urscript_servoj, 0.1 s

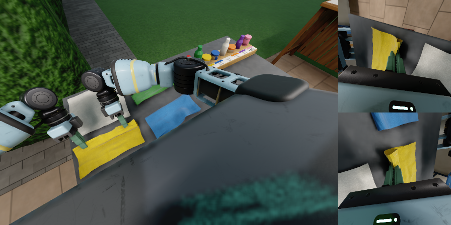R joints 98 2 -83 66 100 -102 -24, 434 28 825, -54 1 -84, -84 1 54, 2. L joints 101 35 -87 86 103 -103 -38, 442 201 826, -54 0 -84, 84 -2 -54, 2. Torso joints 397. Base. Head -31 61. Camera 174 -34 1283, 42 -25 -87, -52 -85 0
servoj([1.7173, 0.0333, -1.4456, 1.1451, 1.7402, -1.7802, -0.4190]) # right
rq_move(249) # right
servoj([1.7687, 0.6147, -1.5266, 1.5035, 1.7963, -1.7986, -0.6686]) # left
rq_move(250) # left
set_torso([0.397])
set_base([0.000, 0.000, 0.0000])
set_head([-0.5462, 1.0607])

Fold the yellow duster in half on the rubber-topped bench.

rq_move(194) # right
servoj([1.7691, 0.6095, -1.5284, 1.4953, 1.7994, -1.8052, -0.6687]) # left
rq_move(194) # left
set_base([0.000, 0.000, 0.0001])
